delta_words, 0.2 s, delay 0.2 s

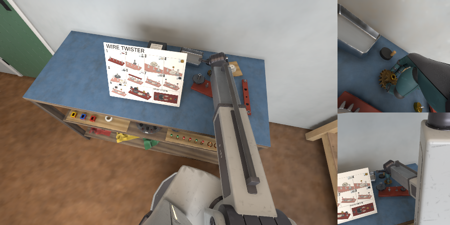R 283 793 694, 1 100 0, 48 0 88, 31, tips 16 27 122, 23 75 123, 6 70 123, -8 29 64, -17 31 56. Base. Head 34 63. Camera 1663, 0 89 45, 100 0 0

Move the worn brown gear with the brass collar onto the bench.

R down 5 tipaway 0 close 14t500508498i500498500m500494498r500500499l501500501 B500500500
